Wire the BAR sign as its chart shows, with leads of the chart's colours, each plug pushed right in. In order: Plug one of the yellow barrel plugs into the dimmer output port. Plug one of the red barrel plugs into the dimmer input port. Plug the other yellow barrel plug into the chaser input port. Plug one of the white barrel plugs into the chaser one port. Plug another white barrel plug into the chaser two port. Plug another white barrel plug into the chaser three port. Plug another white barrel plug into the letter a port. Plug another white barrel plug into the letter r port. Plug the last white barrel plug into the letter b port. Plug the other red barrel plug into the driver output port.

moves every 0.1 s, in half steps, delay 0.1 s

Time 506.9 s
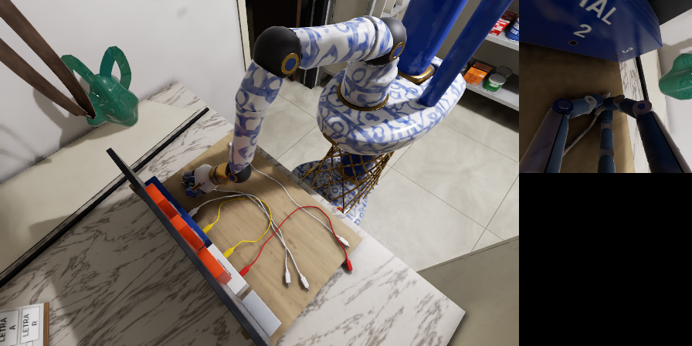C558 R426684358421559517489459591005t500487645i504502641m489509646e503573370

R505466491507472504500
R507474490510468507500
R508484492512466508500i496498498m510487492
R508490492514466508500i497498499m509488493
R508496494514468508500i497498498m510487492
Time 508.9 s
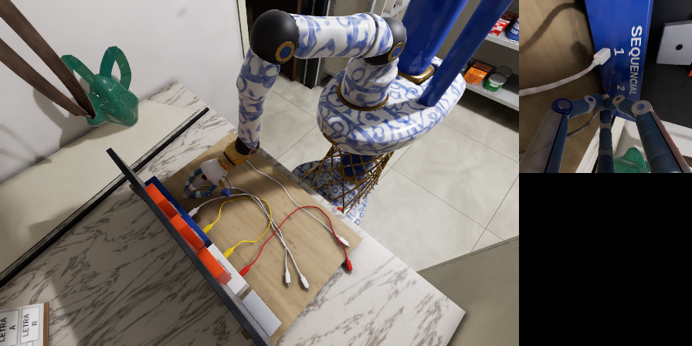C558 R432676344421545458442424529004t500487645i503502641m488507646e502569375

hold
R495498495501500498500t499507497i503501502m507489494
R491498489503498497500t499506497i505503503m506491495
R489498487505498497500i501501501m507492495
R491498489505498497500
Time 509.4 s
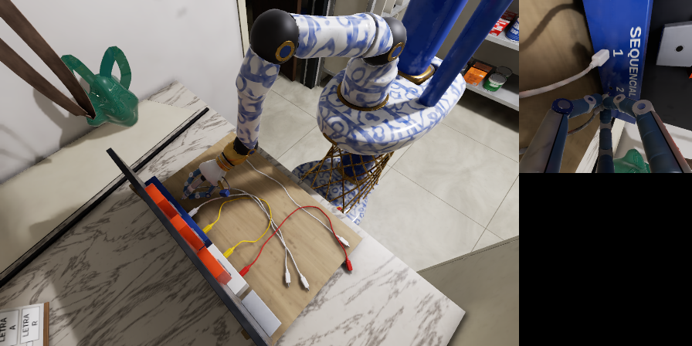C558 R431676343422546458441424528006t500486646i506503642m488507646e502569375

R490498491503498497500
R491500493
R492502498
R492502498
R493500496
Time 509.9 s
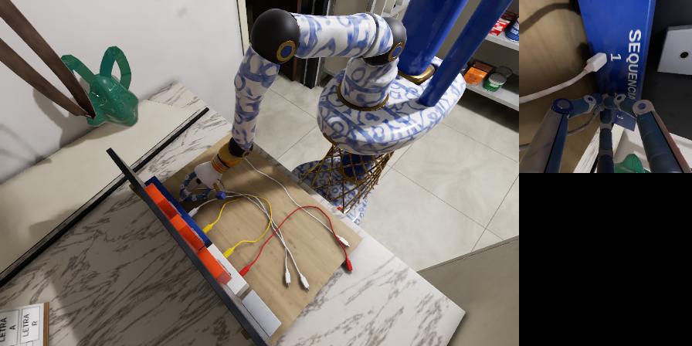C558 R428676341423548458439425525006t500486646i505503642m488507646e502569375

R496498493t500508496i498499499m508490494
Rt500510496i496498498m509489494
Rt500511495i494497497m511488492
Rt500512494i494497496m513487491
Rt499513493i493496495m514486489
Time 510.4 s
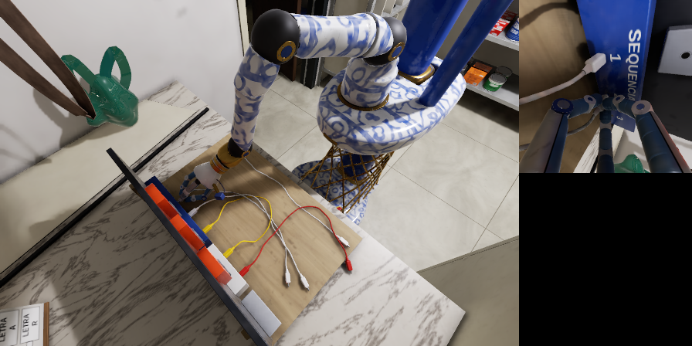C558 R428676341423548458439425525004t500486646i503502641m488507646e502569374

R495500496498500499500t499514493m515486489
R493500496490500491500t499514493i493496495
R491498495480500482500t499514493
R488498497477500477500
R487498496477500477500
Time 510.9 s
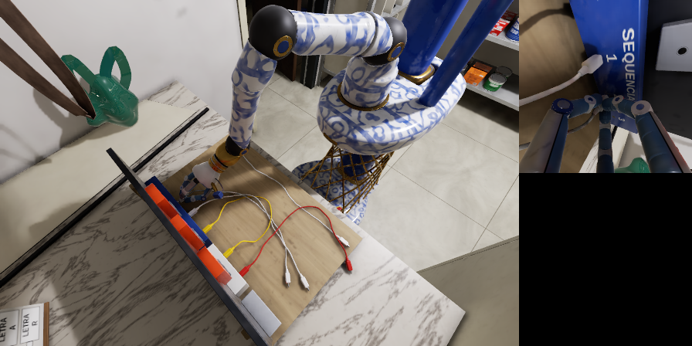C558 R428676340426550455434431531004t500486645i502501640m488506645e501568379

R485500496475500476500
R485500494475498476500
R483500493475498478500
R483502493477500479500
R489502495485500485500
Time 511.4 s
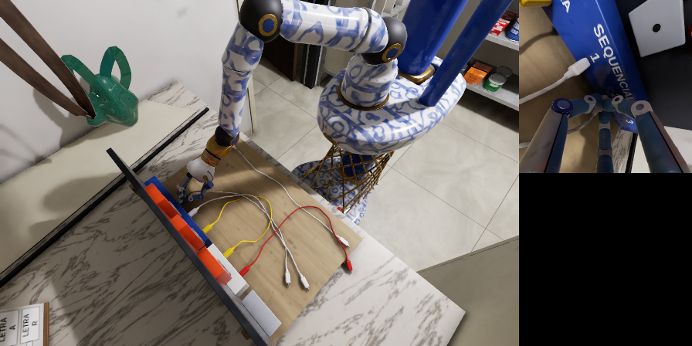C558 R426676340437554444422454543004t500486646i502501640m488505645e495569394

Rt499514493i495496497
hold
hold
hold
R497502495
R501500498
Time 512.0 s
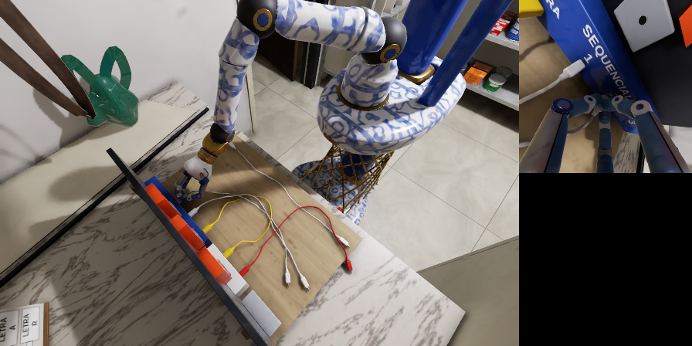C558 R425676340441554440419462545003t500486646i502500640m488506645e494570400

R500500500t499515492m515488490
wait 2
Rt500507497i497497498m508493496
R499500498t500499500i500499500m500499500
Ri501500500m499500500
Rt500499499i502501500m499501499
Rt500498499i503502500m499501499
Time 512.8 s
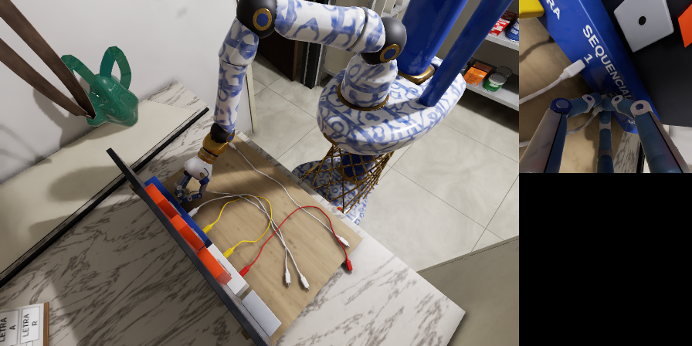C558 R425676340441554440419462546006t500484646i503500640m486507646e494570400

Rt500497500i503502501m498501500
Rt500494501i509506504m495503501
Rt500496501i511507505
R500500500i511507504
hold
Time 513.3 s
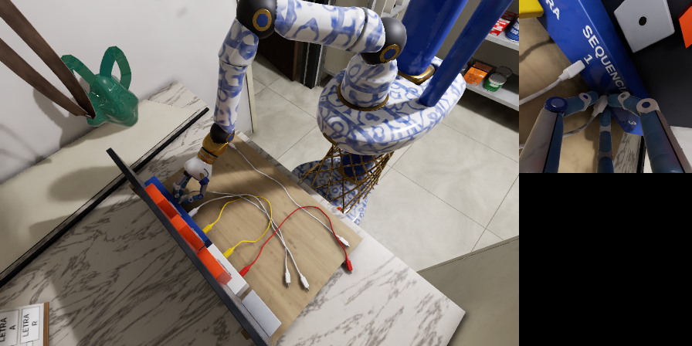C558 R425676340441554440419462546021t500479646i513507644m482510646e494570400

Ri505504502
R502500501i506504503
R505494504i507504503e503492497
R508484508i507504503e506482500
R518474518500502500500i506504502e512468503
R531466530500508500500i503502501
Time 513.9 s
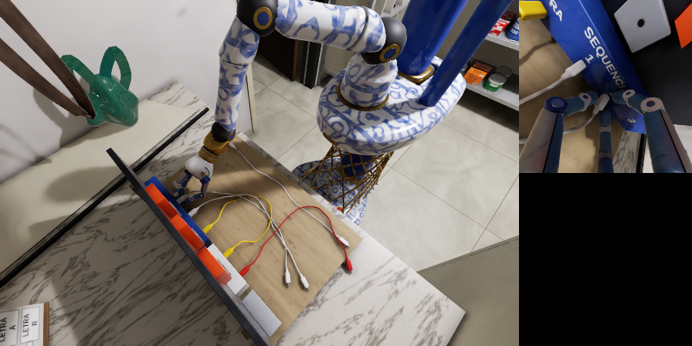C558 R426674341441554440419462546027t500479646i519511647m481511647e494568400

R540468536500518500500i499499499
R543484539502528499500i498498499
R542498541505534497500i498498499
R542504543507536498500i498499500
R542504543506538500500
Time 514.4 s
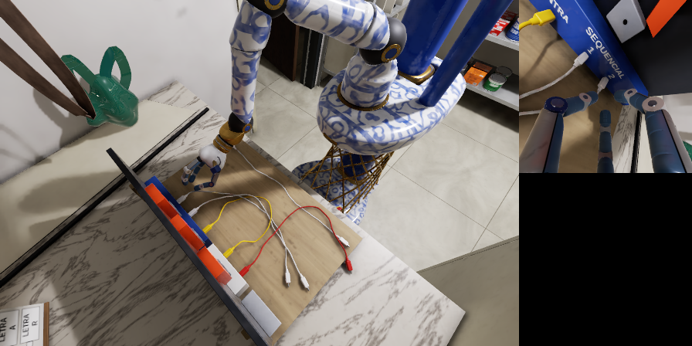C558 R436669351432555453429462559028t500479646i520511647m481511647e500557396

R542506541504538499500
R541504540504538499500
R537504539504538499500
R535504539504540499500
R533504536502540499500
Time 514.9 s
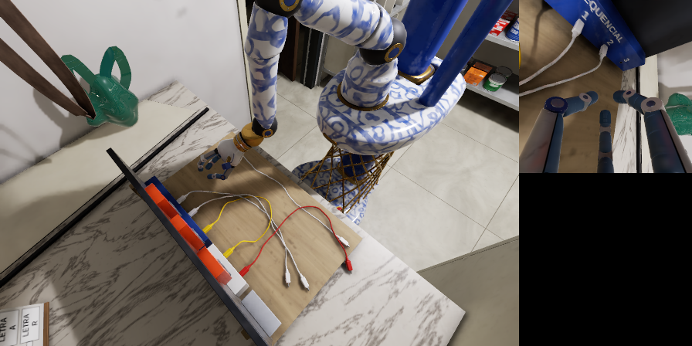C558 R447670363421558480451461578027t500479646i519511647m481511647e505553386

R533502536502538499500
R530502535502538499500
R528502535502538501500
R528500535502538501500
R526500534500540500500
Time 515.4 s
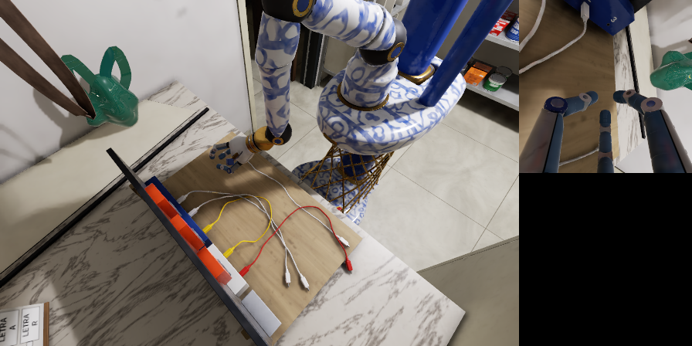C558 R455670374419558508480460589027t500479646i519511647m481511647e509553379

R524500534500540500500
R524502534502538499500
R526502534502538499500
R526506532500538500500
R526514532500538500500
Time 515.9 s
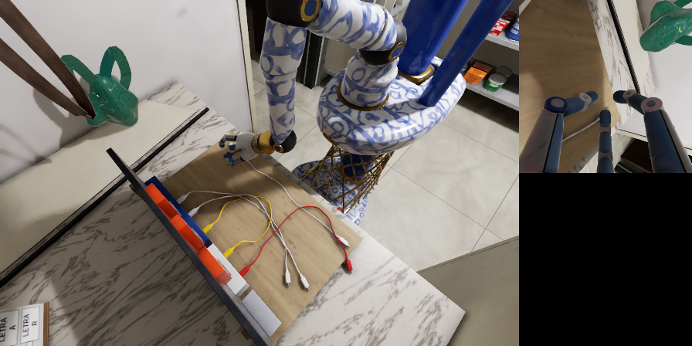C558 R462670384427559536512459591027t500479646i519511647m481511647e510553375

R523522527500536500500
R517526521500532500500
R513524514500524500500
R508518508500516500500
R505510505501510498500
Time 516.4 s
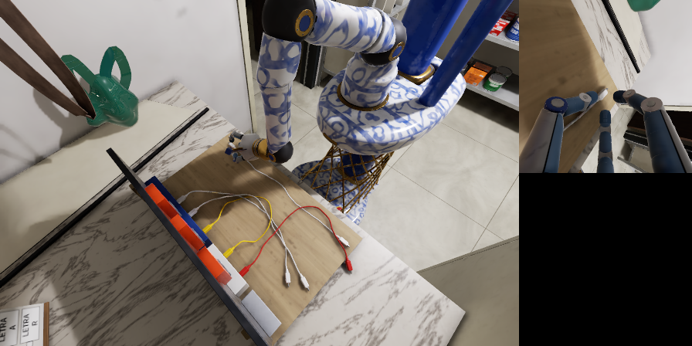C558 R468676391441559555538460583027t500479646i519511647m481511647e508559373

hold
hold
R500500500
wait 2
R494502507
R488504513500502500500
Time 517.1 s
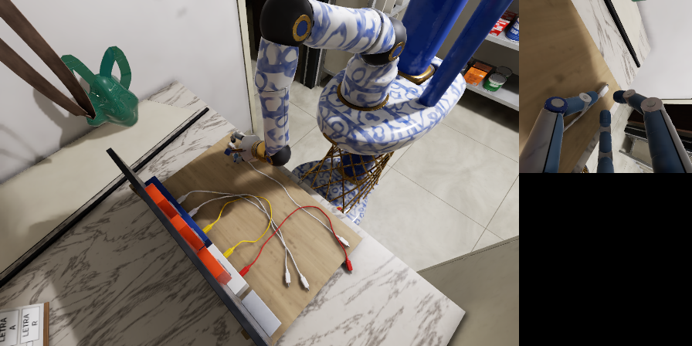C558 R469677392444559558541459581027t500479646i519511647m481511647e507561373

R481508524
R475512528499502502500
R479518523
R487524515
R493524509
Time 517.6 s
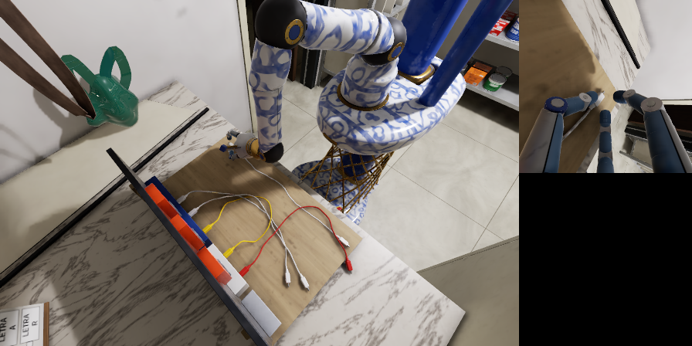C558 R464680397444558559543459581027t500479646i519511647m481511647e505563375

R497518503
hold
R500502500
R500500500
hold
Rt500502500i497498500m502499500
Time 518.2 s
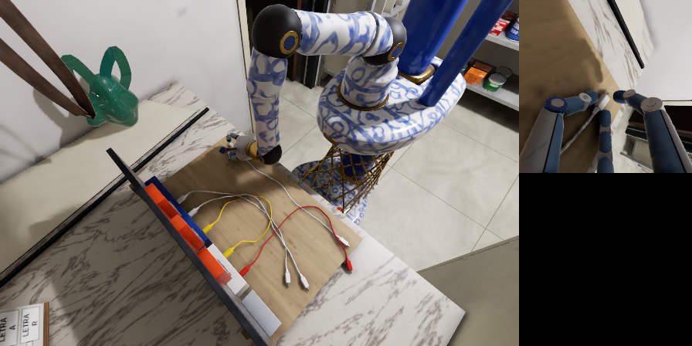C558 R463684398444558559543460581027t500479646i519511647m481511647e503567375

R500504500t500508500i492496500m507496500
R500506500t500505500i497498499m504498499
R500506500t500505498i493496496m507496497
Rt500501500i498499500m502499500
Rt500499501i498499501m499501501
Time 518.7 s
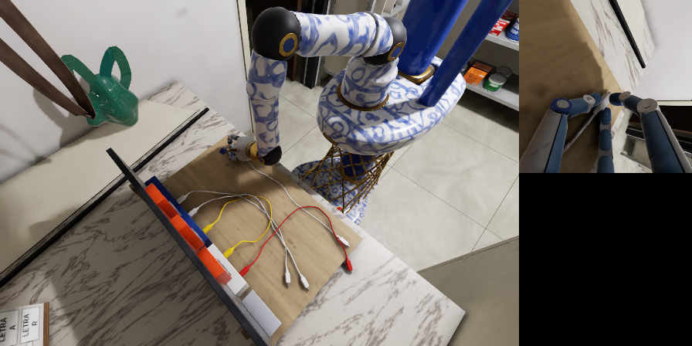C558 R463685398444558559543460581013t500485646i512507645m487508645e503568374

Rt500498501i499499502m498501501
R496494499501496498500t500501500i498499499m503498499
R493482494501492498500t500507497i491495495m510493495
R491466489500484500500t500509496i490494494m512492494
R485454485500476500500t500507497i494497497m508494496
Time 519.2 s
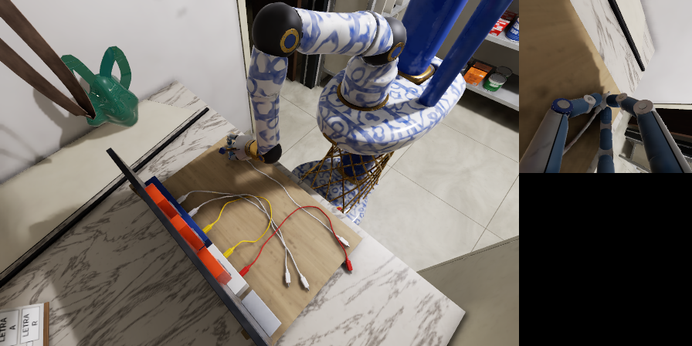C558 R462683397442559556539459583007t500486646i507504644m489508646e503566375

R481452480502472501500i498499499
R475456476504468501500t500508497i498499499m508492495
R472466473508464502500t500509496i496497497m510490493
R471476471510464503500t500510495i495497496m511490492
R471488469510466503500t500511495i494496496m512489492
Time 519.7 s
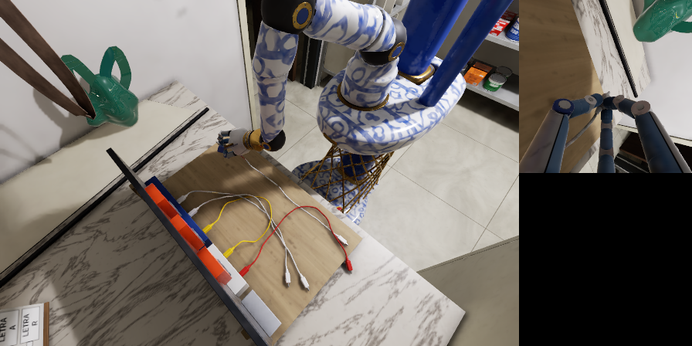C558 R455672391428557539514456589005t500487646i504502642m489508646e508556376

R469496469512466503500i495497497
R469500470511464505500t500512494i493496496m513487491
R469500470511464505500t500514492i492495494m515486489
R471500471512466503500i491495494m516485488
R471500471512466503500
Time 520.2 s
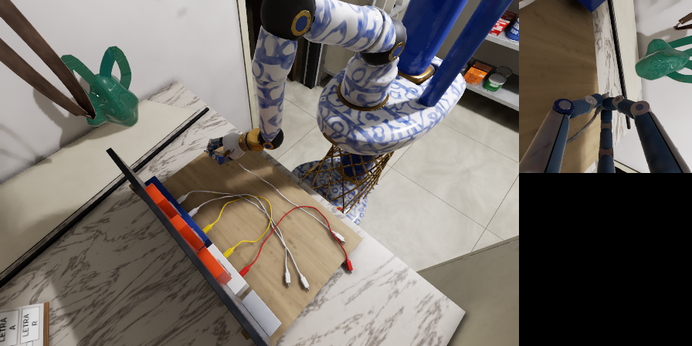C558 R446671382416551520488447584003t500487646i503502642m489508646e508558375

R470500473512464503500
R468500472512464503500
R468500472512466503500
R469500470512466503500
R469500470511464505500
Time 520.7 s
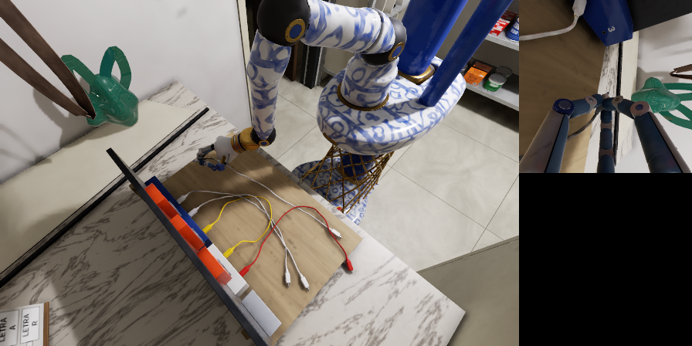C558 R438671373412547498465437569003t500487646i502501641m489508646e506560375

R467500470511464505500
R467502470512466503500
R465504469512466503500t500514492i493496495m516484488
R463508469511464505500
R462512466511466505500
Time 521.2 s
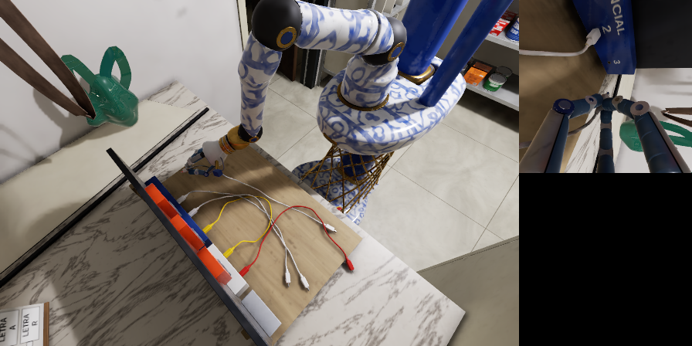C558 R429672364414545475449429548003t500487646i502501641m489507646e503564378

R464514467509470505500
R468516472507474504500
R476514481503480503500
R483508487502488501500
R491504493502494501500t500512493i496498498m513485489
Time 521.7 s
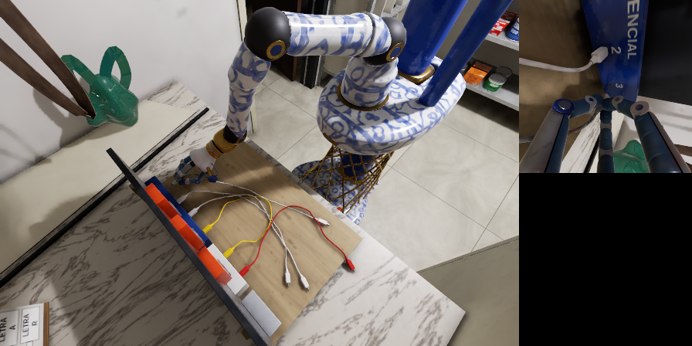C558 R421675356420544459442424530003t500487646i502501641m489507646e499571380

Rt500510494i499500500m511486491
hold
Ri500501500
Rm511487492
hold
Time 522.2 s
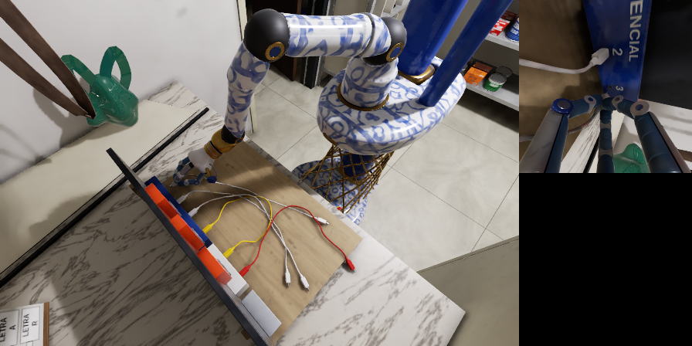C558 R420676356421544458442424528004t500486645i503502642m489507646e498572381

hold
R497500495501500498500
R492500492504502495500
R489498489506504493500
R489498489505504495500
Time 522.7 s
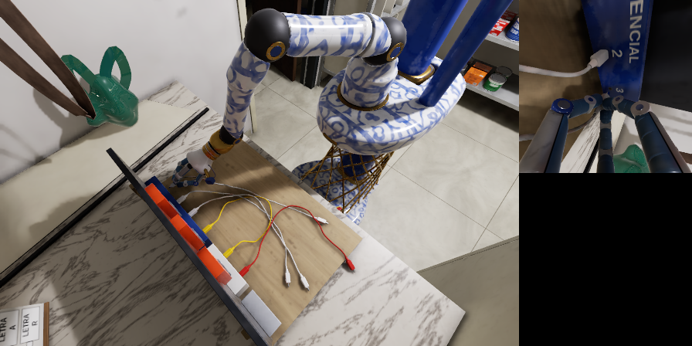C558 R419676355422547459440425528004t500487645i503502642m489507646e499571380

R492500492503502497500
R493502496
R492502498t499512494i501500501m511486491
R490502497t499513494i500499500m512485490
R491500495t499514493i497498499m514484489
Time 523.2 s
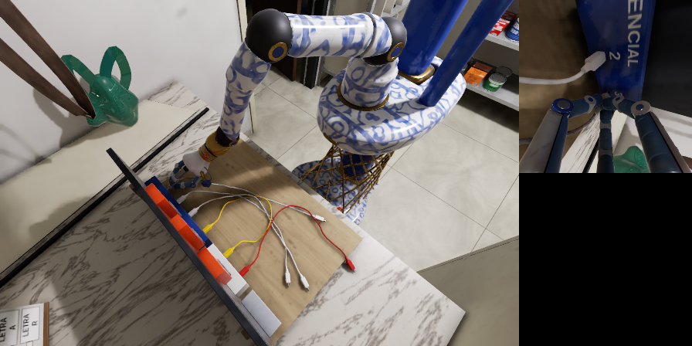C558 R417676353422549461439425527004t500487645i503502642m488507646e499571379

R492498492t499515492i494497497m516484488
Rt499515492i494496496m516483487
Rt499515492
Rt499515492
hold
R493500496498500499500
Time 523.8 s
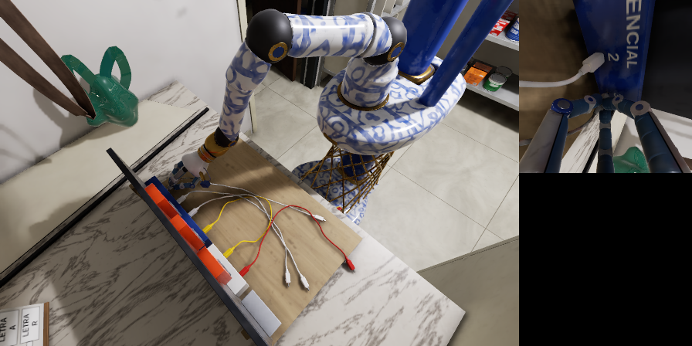C558 R417676353422550461439426527004t500486645i503502642m488506645e499571379

R491500495490500491500
R488500497482500482500
R487500496477500479500
R487502494475500476500
R485502494475500476500
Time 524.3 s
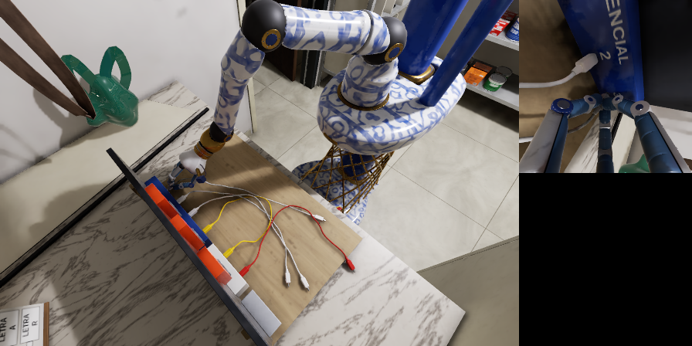C558 R416676352429554455430438536004t500486645i503501642m488506645e497570386

R483502493475498476500t499516492i496497497m517485487
R483502493475498476500
R487502494477498479500
R488504492485500487500
R490504493
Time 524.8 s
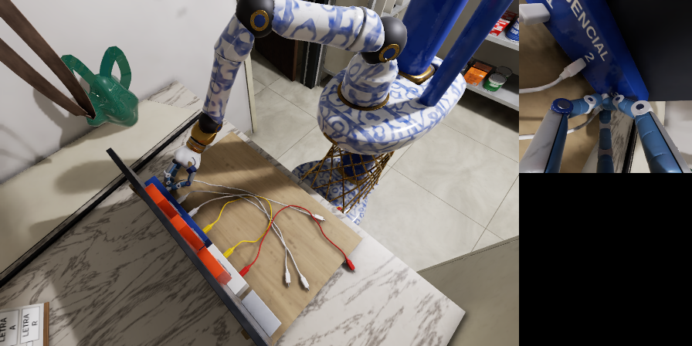C558 R414676352440556443420462547004t500486646i503501641m489506645e492572404

Rt500515493i490495494m518490489
hold
hold
R495502496
R500502500
R500500500500500500500
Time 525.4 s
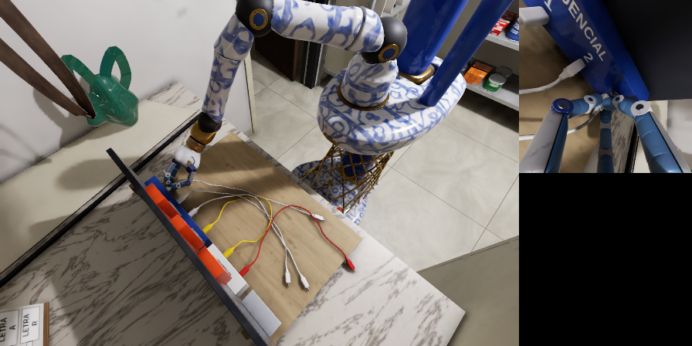C558 R414676352440556443420463547004t500486646i503502642m489507645e492572406

Ri490494492m517488488
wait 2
Rt500507497i495497497m509493495
R496502499t500501500i500500501m501500500
Rt500499500i501501501m499501500
Rt500499500i502502501m499501500
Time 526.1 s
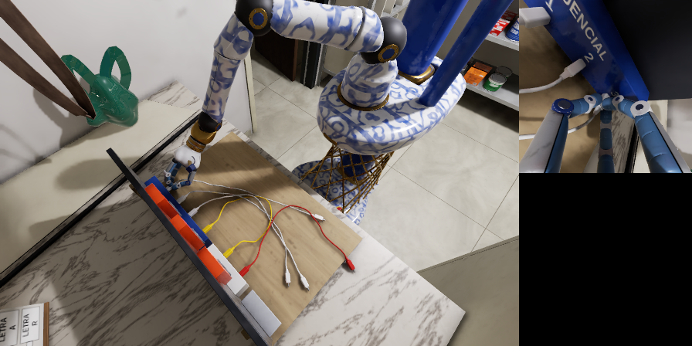C558 R415676352440556443420463547005t500485646i503502642m488508646e492572406

Rt500498499i503502500m498501499
Rt500498499i503502500m498501500
R500500500t500494499i510506502m494502500
Rt500493500i511506503m495502501
Rt500496501i510506504
